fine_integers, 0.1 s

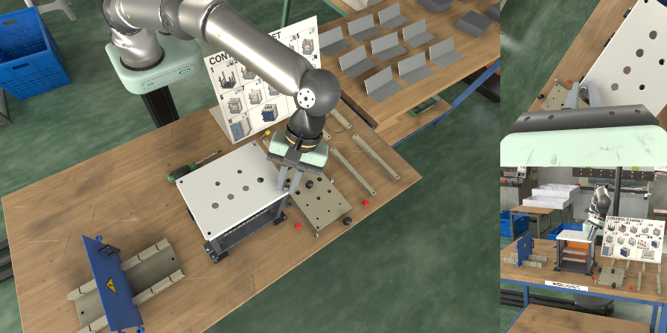R 788 114 238, 24 -28 -93, -76 -65 0, 16. Base. Camera 935 -81 750, -40 26 -88, 52 86 2
78833,11407,23836,26663,-12342,5189,1639,0,0,0

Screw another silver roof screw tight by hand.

78865,11448,23929,27513,-10817,5351,2139,0,4,1
